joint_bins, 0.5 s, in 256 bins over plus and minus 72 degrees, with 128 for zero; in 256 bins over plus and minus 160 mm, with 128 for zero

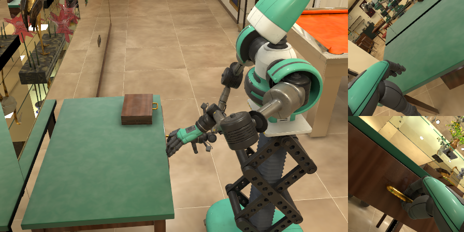R joints 15 38 -79 63 -91 -72 155, 416 -250 685, 83 1 -56, 56 0 83, 0, tips 15 48 121, 23 54 123, 4 53 122, -12 52 120, -28 58 109. L joints 89 42 -118 131 21 -82 111, 392 88 901, 13 1 -99, -99 -8 -13, 96, tips 15 12 123, 21 -105 124, 4 -106 126, -13 -106 121, -28 -104 102. Torso joints 316. Base. Camera 531 1254 1806, -8 -84 -53, -100 9 0

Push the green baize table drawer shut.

130 126 128 125 128 130 129 0 128 129 128 127 127 127 128 128 128 128 128 128 128 128 128 128 128 128 128 128 128 128 255 128 128 128 128 128 128 128 128 128 128 128 128 128 128 128 128 128 128 128
